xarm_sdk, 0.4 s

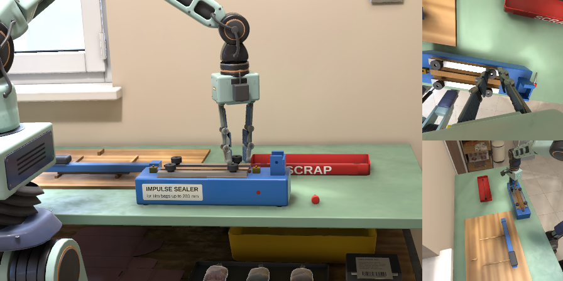R 414 -404 102, 1 1 -100, 41 -91 -1, 29. Base. Camera -1110 -613 504, 96 17 -23, 16 -99 -5
arm.set_servo_cartesian([414.2, -404.0, 102.3, -179.7, -0.6, 24.2])
arm.set_gripper_position(181)
base.move(0.0, 0.0, 0.0)

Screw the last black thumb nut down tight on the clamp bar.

arm.set_servo_cartesian([414.7, -402.6, 103.2, -180.1, -0.7, 75.4])
